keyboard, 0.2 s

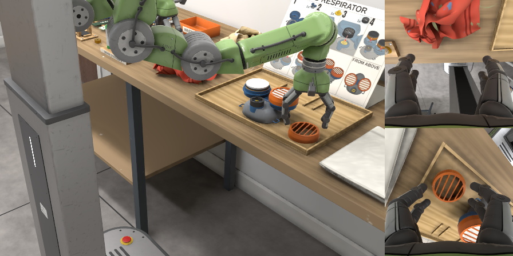R 312 657 1165, -1 100 0, -98 -1 18, 83, tips 18 -50 147, 18 49 146, -18 49 146, -18 -49 146. L -89 569 1525, 0 100 0, 61 0 -79, 126, tips 18 74 147, 18 -74 147, -18 -74 147, -18 74 147. Base. Camera 716, 0 51 86, 100 0 0

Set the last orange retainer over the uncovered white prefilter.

R> f4
